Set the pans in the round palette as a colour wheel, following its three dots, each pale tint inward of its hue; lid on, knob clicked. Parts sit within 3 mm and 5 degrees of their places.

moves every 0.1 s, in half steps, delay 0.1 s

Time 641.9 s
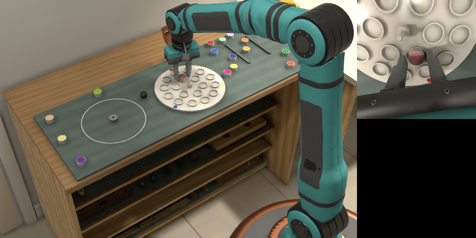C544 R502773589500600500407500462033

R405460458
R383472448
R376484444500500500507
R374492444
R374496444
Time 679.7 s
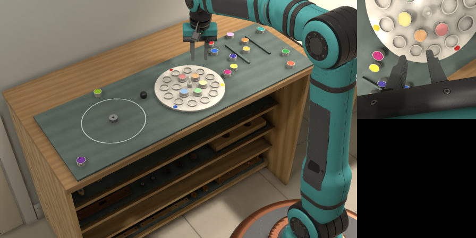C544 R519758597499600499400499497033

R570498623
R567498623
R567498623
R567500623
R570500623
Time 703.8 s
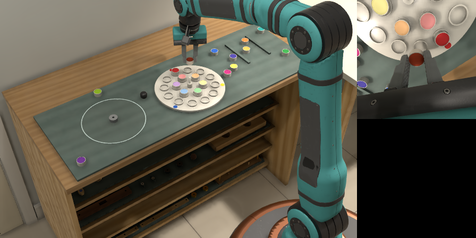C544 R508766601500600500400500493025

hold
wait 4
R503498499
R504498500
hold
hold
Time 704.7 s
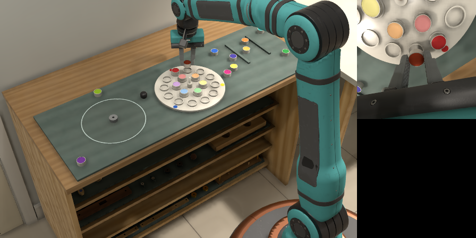C544 R507769601500600500400500493025

hold
R501510498
R501522498
R501528498
R503522499
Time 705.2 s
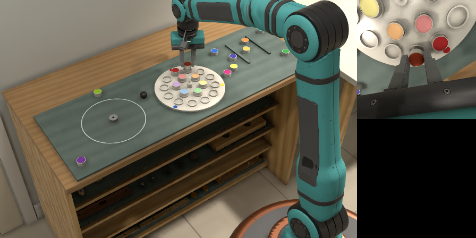C544 R507771601500600500400500493025

R503514499
R503510499
hold
hold
R501500498
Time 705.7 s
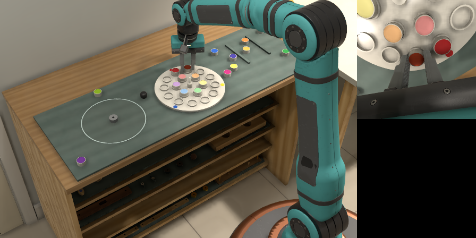C544 R507774601500600500400500493025

hold
hold
R503498499500500500510
R503498499500500500508
hold
hold
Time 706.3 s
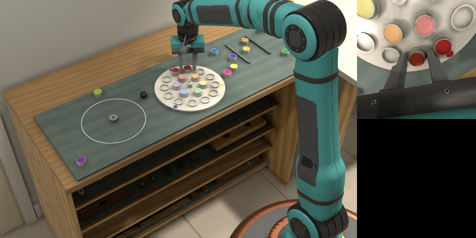C544 R508774601500600500400500493035

R503486499
R504468502
R523454516
R553452541
R586462566
R605474582
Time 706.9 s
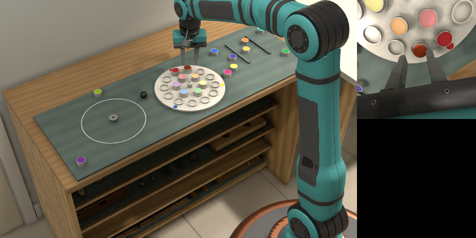C544 R511769604500600500400500493033

R611484587500500500507
R613492588
R613496588
R615496589
R615498589
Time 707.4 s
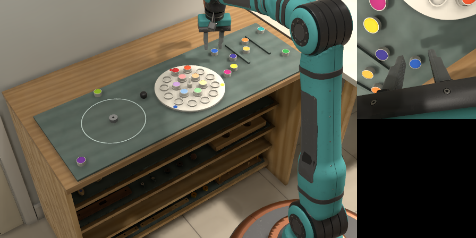C544 R533765622499600500400499493040

R613500588
R608504584
R600506577
R580514561
R550522540
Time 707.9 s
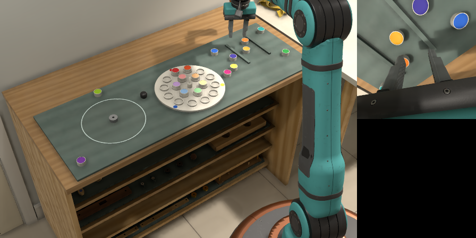C544 R556766641499600499400499493040

R524522518
R508514506
hold
hold
hold
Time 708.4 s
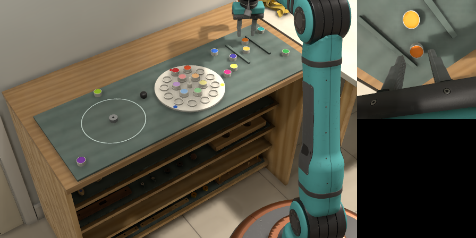C544 R563770646500600500400500493040

hold
hold
R499496497
R497496496
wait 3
R499512497
R501526498
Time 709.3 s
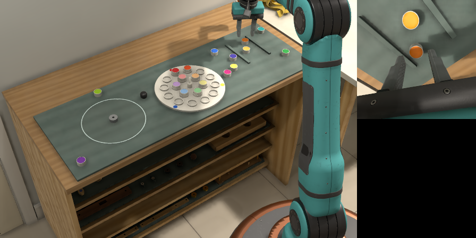C544 R563770646500600500400500493040

R501534498
R500530500
R498520499
R498512499
hold
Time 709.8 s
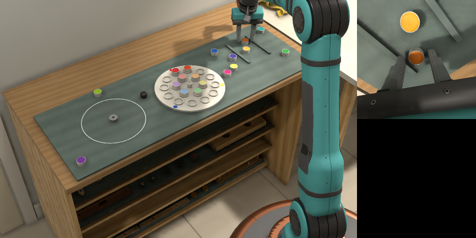C544 R563776646500600500400500493040

hold
hold
R501498498500500500479
hold
hold
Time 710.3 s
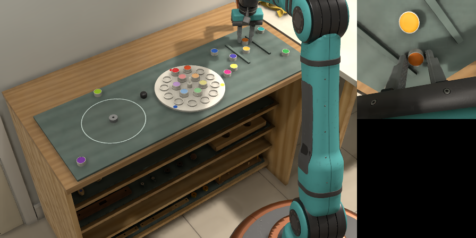C544 R563777646500600500400500493026

R499496497
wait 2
R499480497500500500490
R495462493
R475440473
R452434448
R428440423
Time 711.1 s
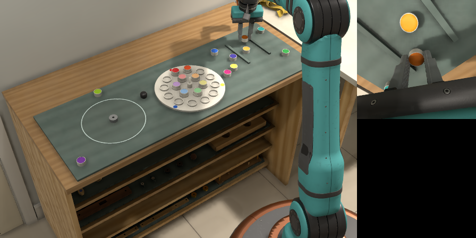C544 R562772645500600500400500493025

R416454408
R409474403
R406486401
R406494401
R407496399
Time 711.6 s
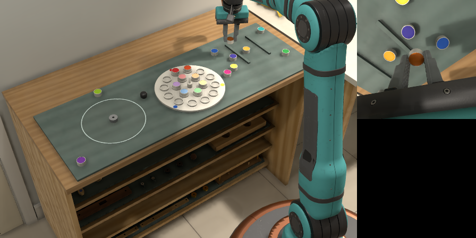C544 R545763627500600500400500493025

R407498399
R408502400
R416510408
R427516420
R450524447
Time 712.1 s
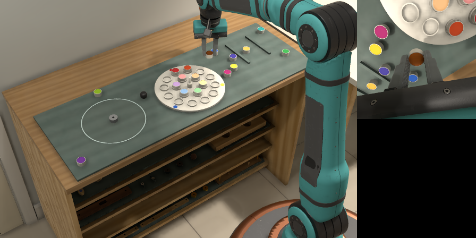C544 R525764606500600500400500493025

R474526472
R492522489
hold
hold
hold
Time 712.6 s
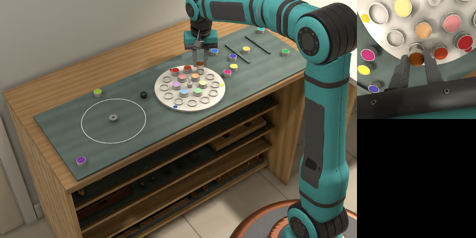C544 R518769599500600500400500493025

R501496498
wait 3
R503498499
hold
hold
R502510501
R502520501
R502526501
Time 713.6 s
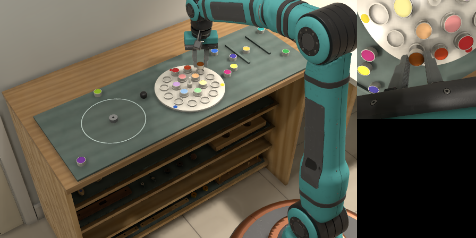C544 R519770599500600500400500493025

R503522499
R501516498502500501500
R501510498
hold
hold
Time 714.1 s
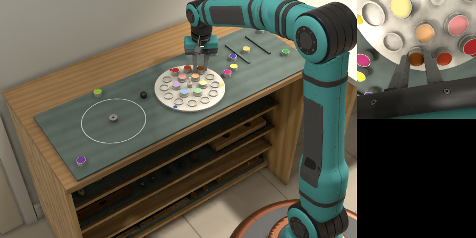C544 R519774599500600500400500493025

hold
R503498499500500500510
R503498499500500500508
hold
R501498498
R501494498
R501480498
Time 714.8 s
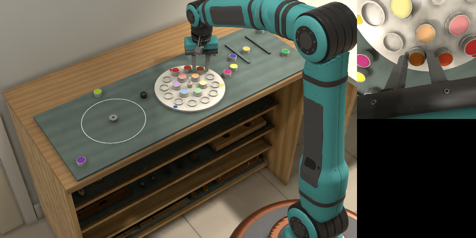C544 R519774599500600500400500493033

R507464503
R535454524
R566454547
R592466567
R606478576500500500507
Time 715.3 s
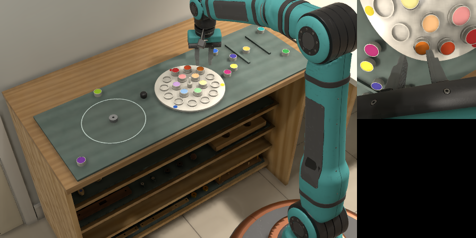C544 R523768603499600500400499493033

R611488578
R613494579
R611496578501500498500
R608500579
R600506573
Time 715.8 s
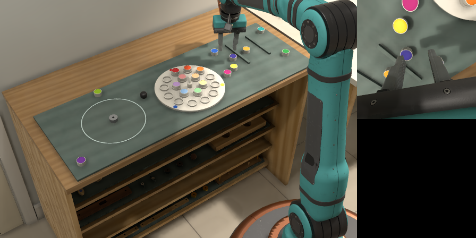C544 R546765620499600500400499493040

R589510563
R561520543
R535524524
hold
R503508499
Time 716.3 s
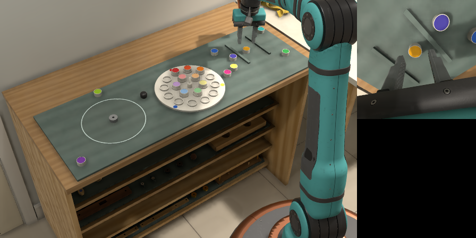C544 R563769632499600500400499493040

hold
hold
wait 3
R498498499
hold
hold
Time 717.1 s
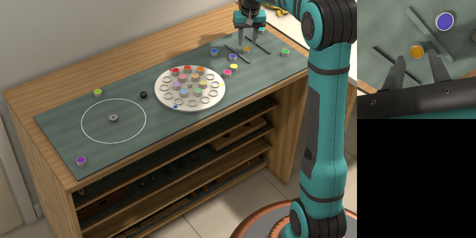C544 R563770632500600500400500493040

hold
R501512498
R500526500
R498534499
R498530499
R500520496
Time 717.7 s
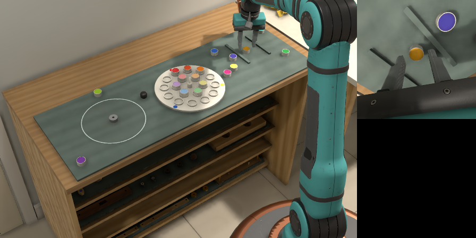C544 R563774633500600500400500493040

R501512498
R501504498
hold
hold
R499498497500500500479
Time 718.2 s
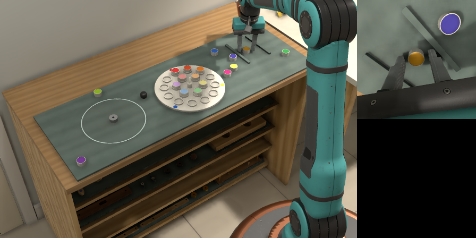C544 R563777632500600500400500493040

hold
hold
hold
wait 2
R499480497500500500490
R495460493
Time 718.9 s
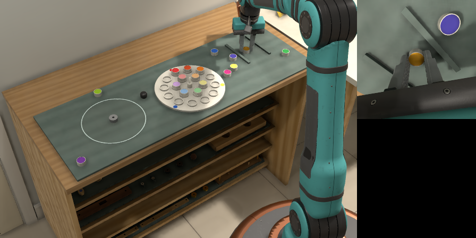C544 R563777632500600500400500493026

R476440471
R454432444
R430442420
R416456406
R411474399
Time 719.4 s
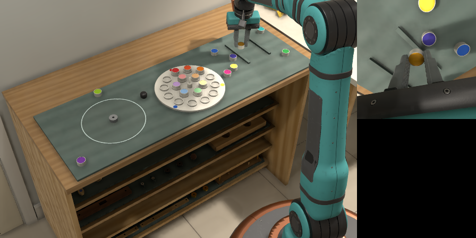C544 R555766623500600500400500493025

R410486397
R408496396
R410502397
R416510406
R429516417
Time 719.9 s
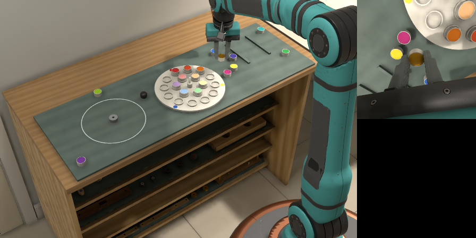C544 R535764601500600500400500493025

R452524443
R474528467
R490522489
hold
hold
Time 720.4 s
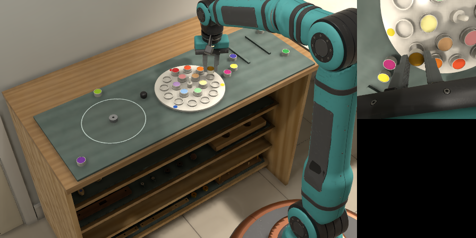C544 R527769592500600500400500493025

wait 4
R503498499
hold
hold
R501510498
R501520498
R501526498
R503522499
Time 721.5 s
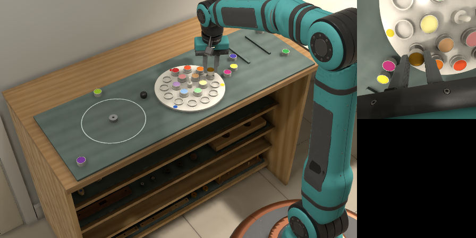C544 R527771592500600500400500493025

R503516499
R501510498
R501506498
hold
hold
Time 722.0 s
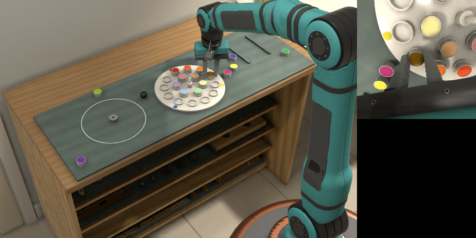C544 R527774592500600500400500493025

R501498498502500501510
R503498499500500500508
hold
R501498498500500500500
hold
